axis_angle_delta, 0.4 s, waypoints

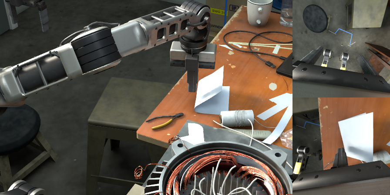R 434 -558 794, 0 1 -100, 33 -94 -1, 0. L 451 -3 842, 0 0 -100, 0 -100 0, 110. Camera -515 -988 1540, 69 41 -60, 49 -87 -4

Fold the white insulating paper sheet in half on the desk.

right position: 0.0 -1.5 -3.7; rotation: -0.53 -0.47 0.70 0.7
left position: 0.0 0.0 0.0
